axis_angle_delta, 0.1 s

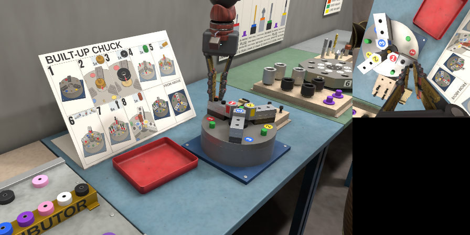R 543 241 150, -1 0 -100, 74 67 -1, 11. Camera -93 780 507, 75 -47 -47, -53 -85 1

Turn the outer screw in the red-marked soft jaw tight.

position: -0.3 -0.1 0.1; rotation: 0.01 -0.01 -1.00 28.0; gripper: 0.0
